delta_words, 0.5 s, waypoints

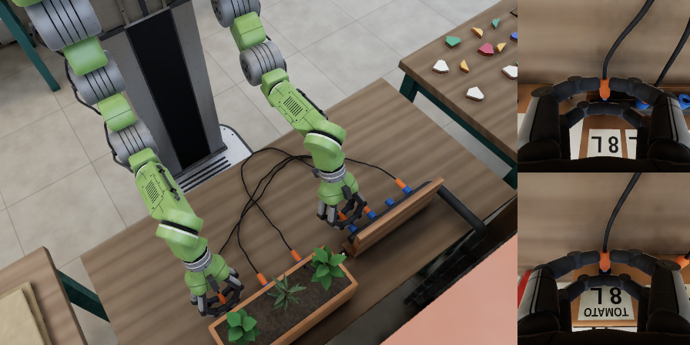R -129 956 218, 26 88 -39, 83 0 56, 8, tips 18 -10 130, 18 14 130, -18 5 129, -18 -5 130. L 170 958 420, 25 88 -39, 84 0 54, 7, tips 19 12 130, 18 -11 130, -18 -5 129, -18 5 129. Base. Camera 1703, -5 86 51, 100 5 0

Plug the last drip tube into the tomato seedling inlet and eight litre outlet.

R right 7 up 3 near 11 tipaway 0 close 8t501510494i499482489m500484489r500516488 L right 9 up 6 near 11 tipaway 0 close 7t500481486i500529476m500527477r500474478 B500500500
